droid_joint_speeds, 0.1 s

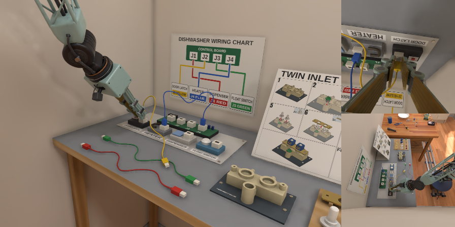R joints -24 51 95 71 -17 -52, 1018 334 70, 67 -1 -74, 2 100 0, 15. Torso joints 151. Base. Camera 379 -294 379, 76 56 -33, 60 -80 3

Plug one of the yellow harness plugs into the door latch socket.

[-0.01, 0.04, 0.00, -0.13, -0.02, 0.15, 1.00, 0.000, 0.000, 0.000, 0.00]
